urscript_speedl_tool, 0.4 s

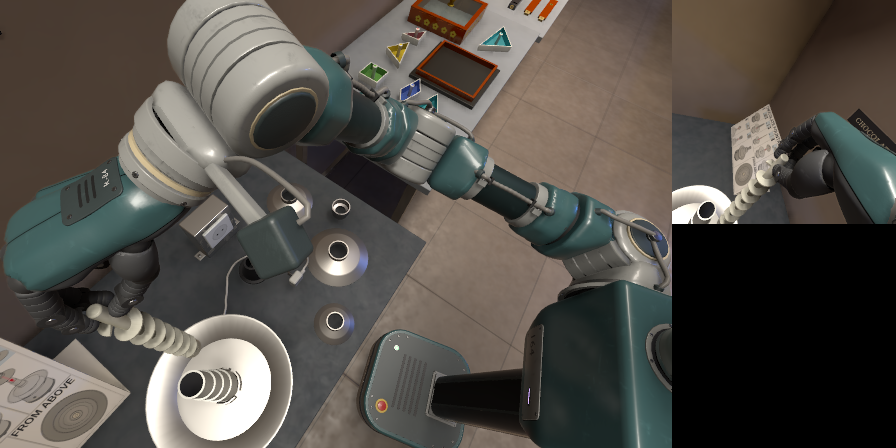R -165 281 61, -22 94 -24, -86 -30 -40, 0, tips 16 42 123, 22 63 127, 4 50 122, -10 40 66, -21 39 60. Base. Camera 898, 7 88 46, 100 -8 0

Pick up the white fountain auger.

speedl(in_tool([0.091, 0.046, 0.050, 0.01, 0.05, -0.12]), a=5)
rq_move(255)
set_thumb([0.000, 0.007, -0.001])
set_index([0.000, 0.000, 0.000])
set_middle([0.000, 0.000, 0.000])
set_ring([0.000, 0.000, 0.000])
set_little([0.000, 0.000, 0.000])
set_base([0.000, 0.000, 0.000])
